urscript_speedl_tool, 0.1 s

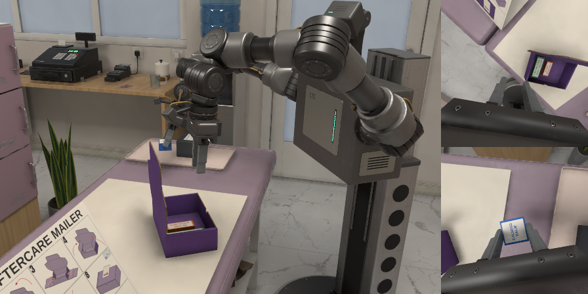R -200 577 1570, -37 93 -4, -12 0 99, 47. L -49 421 981, -8 100 -3, -29 0 96, 34. Base. Camera 736, 0 36 93, 100 -1 0

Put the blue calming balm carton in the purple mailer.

speedl(in_tool([-0.031, -0.239, -0.022, 0.10, -0.01, -0.24]), a=5) # right
rq_move(164) # right
speedl(in_tool([0.000, 0.000, 0.000, -0.01, -0.01, 0.05]), a=5) # left
rq_move(177) # left
set_base([0.000, 0.000, 0.00])
